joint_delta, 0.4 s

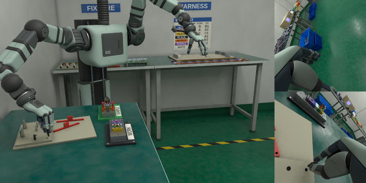R joints 120 51 -34 63 -60 -26 -51, 459 -541 46, 6 5 -100, 85 51 8, 0, tips 13 30 104, 14 47 106, 5 36 60, -8 34 53. L joints 157 -14 -39 121 -40 -6 -5, 481 288 236, 0 0 -100, -100 0 0, 81, tips 13 10 103, 18 -89 104, 3 -89 105, -11 -90 102. Torso joints 686. Base. Camera 1299 -836 416, -73 63 -27, 66 75 -3

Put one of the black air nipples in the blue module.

R543373483636539584508500t500505499i500496499m500500500r500500500 B500500500
